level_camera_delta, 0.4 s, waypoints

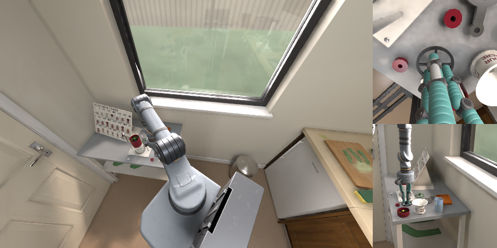R -243 943 522, 0 100 0, 15 0 99, 20. Base. Camera 991, 0 75 67, 100 0 0

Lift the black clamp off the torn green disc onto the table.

R502524501500500500495 B500500500
